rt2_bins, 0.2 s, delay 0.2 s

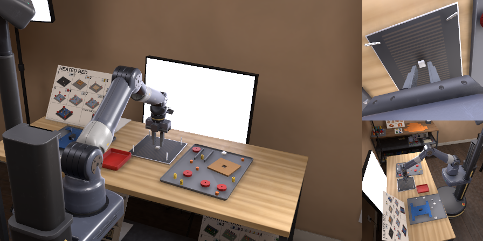R 659 -4 39, 0 0 -100, -1 -100 0, 28. Base. Camera -966 -744 976, 85 33 -42, 37 -93 3

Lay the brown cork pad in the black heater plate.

0 125 100 142 128 120 122 132 128 128 128
